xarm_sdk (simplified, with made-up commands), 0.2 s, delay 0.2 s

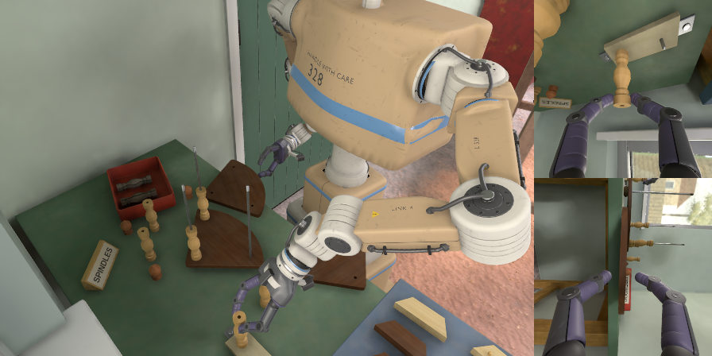R 163 -217 7, 94 35 -1, 1 0 100, 34, tips 0 -25 146, 0 25 146. L 514 248 109, 63 -14 -77, 21 98 0, 21, tips 0 18 147, 0 -20 148. Base. Camera 687 590 802, -42 -62 -66, -83 56 0
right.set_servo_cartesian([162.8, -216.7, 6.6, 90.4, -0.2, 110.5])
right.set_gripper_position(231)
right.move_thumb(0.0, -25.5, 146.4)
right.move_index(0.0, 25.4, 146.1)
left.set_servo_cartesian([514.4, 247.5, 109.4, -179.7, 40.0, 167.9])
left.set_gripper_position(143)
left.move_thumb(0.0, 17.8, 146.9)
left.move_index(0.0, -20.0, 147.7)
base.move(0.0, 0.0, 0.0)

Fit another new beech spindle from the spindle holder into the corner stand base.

right.set_servo_cartesian([162.9, -216.7, 6.6, 90.4, -0.3, 110.5])
right.set_gripper_position(229)
right.move_index(0.0, 24.6, 146.2)
left.set_servo_cartesian([514.5, 247.4, 109.2, -179.7, 40.0, 167.9])
left.set_gripper_position(25)
left.move_thumb(0.0, -2.9, 136.9)
left.move_index(0.0, 10.5, 132.6)
